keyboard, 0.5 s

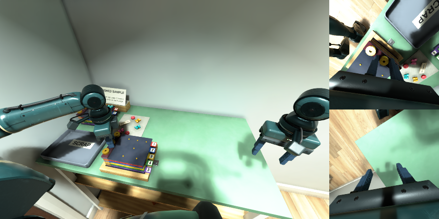R 345 371 233, 0 100 1, -90 0 44, 68. L -214 407 318, 0 100 -1, -29 1 96, 29. Base. Camera 1310, 0 61 79, 100 0 0

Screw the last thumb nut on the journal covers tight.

L> q60 j1
